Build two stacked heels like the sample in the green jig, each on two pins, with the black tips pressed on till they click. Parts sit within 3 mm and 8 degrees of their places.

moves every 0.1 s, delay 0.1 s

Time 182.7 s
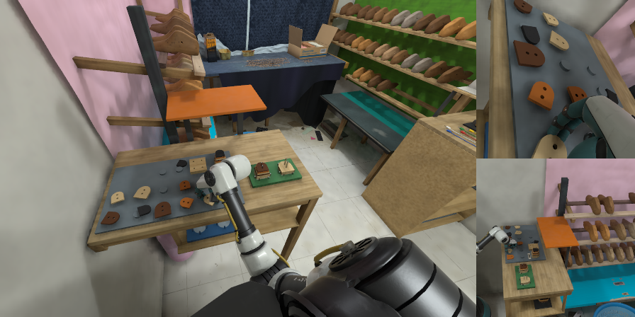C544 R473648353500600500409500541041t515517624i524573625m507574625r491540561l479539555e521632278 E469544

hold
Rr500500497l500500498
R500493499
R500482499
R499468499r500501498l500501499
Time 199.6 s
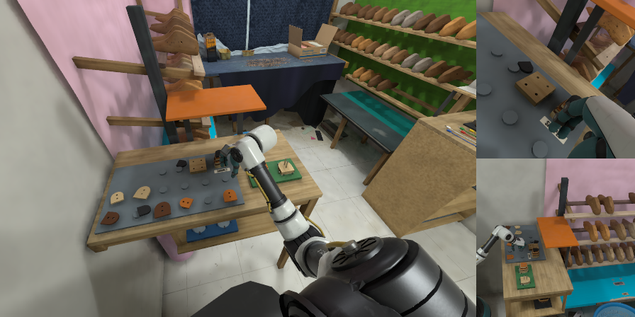C544 R488628371480598492459500591050t515514624i524579625m506580625r490540566l479539560e532628292 E469544

R476500489499525503500
R482499491499519502500
R489499494500511500500
R495499497500505500500
hold
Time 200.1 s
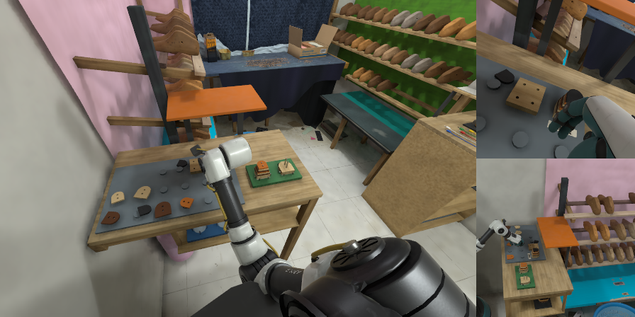C544 R479628368474597498492500600050t515514624i524579625m506580625r490540566l479539560e513628282 E469544

hold
hold
hold
B500500503
B500500513
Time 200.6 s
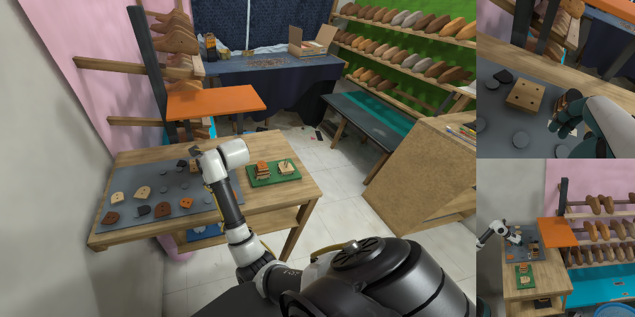C544 R479628367474596498493500600050t515514624i524579625m506580625r490540566l479539560e513628282 E469544

B500500528
B500500544
B500500556
B500500565
B500500573
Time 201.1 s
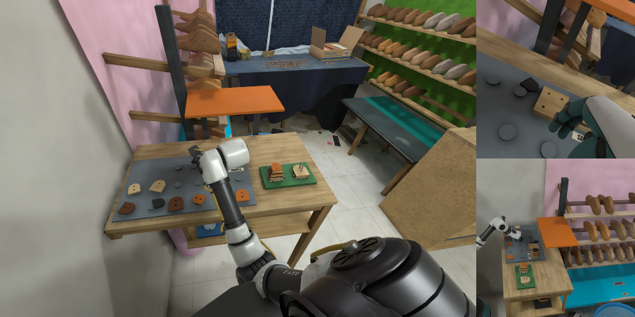C544 R479628367474596498493500600050t515514624i524579625m506580625r490540566l479539560e511628283 E469544

B500500576
B500500575
B500500572
B500500565
B500500553
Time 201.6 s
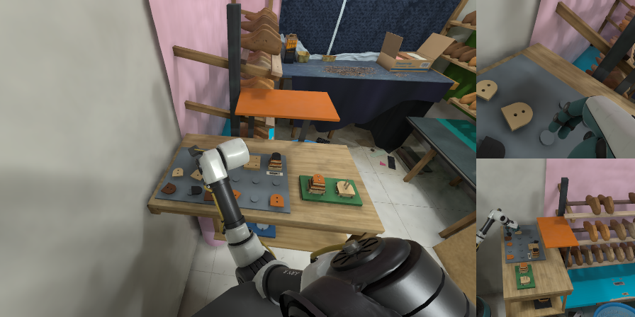C544 R479628367474597498493500600050t515514624i524579625m506580625r490540566l479539560e512628282 E469544

B500500540
B500500525
hold
hold
hold
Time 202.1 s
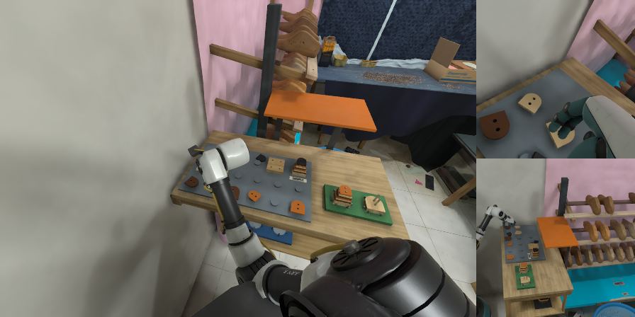C544 R479628367474597498493500600050t515514624i524579625m506580625r490540566l479539560e513628282 E469544

hold
hold
R499501499
R499512500
R499525500501500501500
